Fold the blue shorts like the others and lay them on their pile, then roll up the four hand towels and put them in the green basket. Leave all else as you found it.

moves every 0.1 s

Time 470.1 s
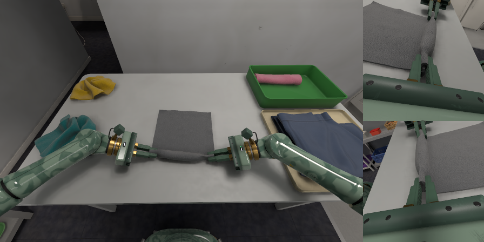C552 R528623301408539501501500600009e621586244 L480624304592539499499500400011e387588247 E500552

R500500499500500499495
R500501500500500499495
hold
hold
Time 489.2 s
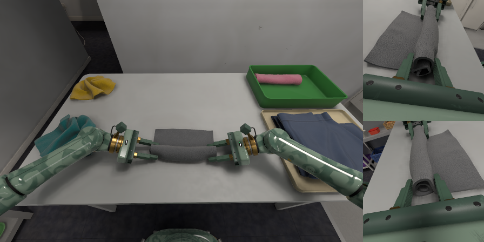C552 R528622305408539501501500600043e621585248 L482623306592539499499500400041e388588249 E500552

R500500500500500500496 L499500500500500500497
hold
L500499500
R500500499500500500490 L500499500500500501490
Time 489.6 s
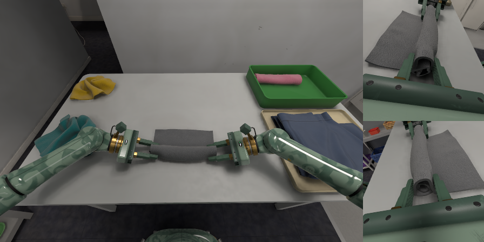C552 R528622305408539501501500600029e620585248 L482623306592539499499500400028e388588249 E500552

R500500499500500500490
R500500500500500500497 L500500499500500500497
hold
hold
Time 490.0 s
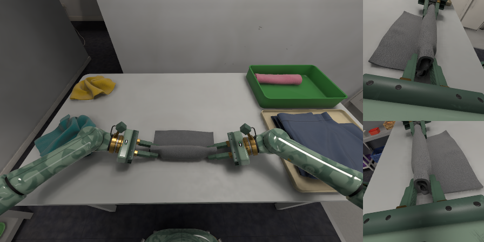C552 R528623305408539501501500600027e620585248 L482623306592539499499500400026e388588249 E500552

R500499499500500500490 L500500500500500500490
R500499499500500500490 L500500500500500500490
R500500499500500500494 L500500500500500500495
hold
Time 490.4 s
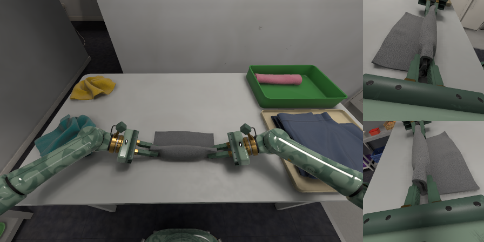C552 R528622305408539501501500600015e621585248 L482623306592539499499500400016e388588249 E500552

R501501500
R501501500500500499492 L499501500500500501492
R500501500500500499492 L499501499500500501492
R501501500500500500494 L499502500500500501493
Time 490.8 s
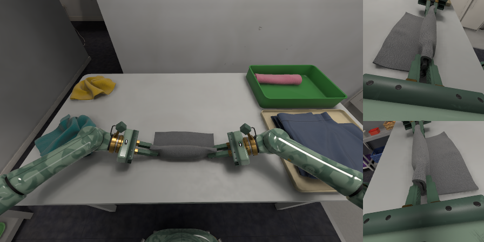C552 R528622305408539501501500600012e620585248 L482623306592539499499500400013e388588249 E500552

R501501500500500500494 L499502500500500500493
R501501500500500499494 L500502500500499500494
hold
L499502500
hold
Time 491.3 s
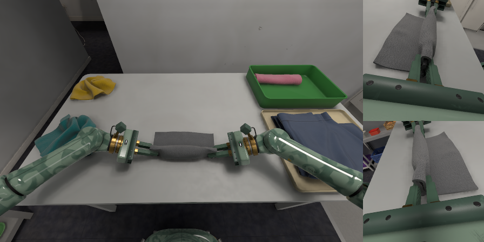C552 R528622305408539501501500600012e621585248 L482623306592538499499501400012e388588249 E500552

hold
R501490502501500500500 L499492502501501501500
R502479504504499500500 L498481503503501501500
R503474505508498501500 L498475505507502500500
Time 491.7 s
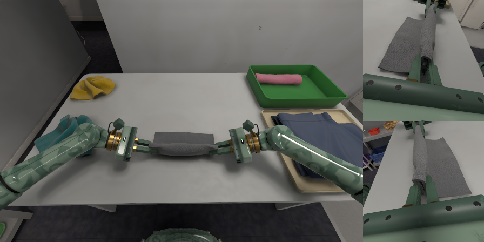C552 R528617306408539502500496600011e622583248 L481618306592539500498504400012e387586249 E500552

R502475506511496502500 L498476505511503499500
R501479507514495502500 L498480506514504498500
R501484507516495503500 L499484507516505498500
R501487506517495503500 L499487507517505498500
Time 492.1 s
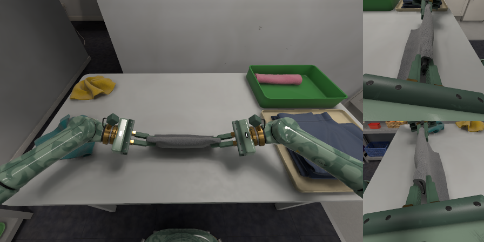C552 R529609309406535503494475597011e623582249 L481610309593536502492524403012e386585250 E500552

R501489506517495502500 L499489507517505498500
R500491506517495502500 L499491506517505498500
R500492506517495502500 L500492506517505498500
R500493505517495502500 L500493505517505498500
